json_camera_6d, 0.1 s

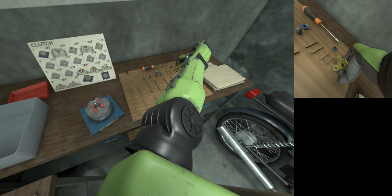R 281 -257 823, 0 62 79, -55 -66 51, 24, tips 16 20 107, 16 73 108, 6 45 63, -10 42 56. Base. Head -66 52. Camera 514, 0 -61 -79
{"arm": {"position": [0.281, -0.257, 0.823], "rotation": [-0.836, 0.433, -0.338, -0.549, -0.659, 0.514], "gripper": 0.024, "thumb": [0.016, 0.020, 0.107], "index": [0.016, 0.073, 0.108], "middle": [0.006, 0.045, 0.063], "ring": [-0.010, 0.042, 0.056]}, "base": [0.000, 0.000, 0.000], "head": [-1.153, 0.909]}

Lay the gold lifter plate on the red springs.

{"arm": {"position": [0.282, -0.259, 0.820], "rotation": [-0.836, 0.434, -0.337, -0.549, -0.659, 0.514], "gripper": 0.009, "thumb": [0.016, 0.025, 0.105], "index": [0.017, 0.067, 0.106], "middle": [0.006, 0.044, 0.063], "ring": [-0.010, 0.042, 0.057]}, "base": [0.000, 0.000, 0.000], "head": [-1.152, 0.909]}
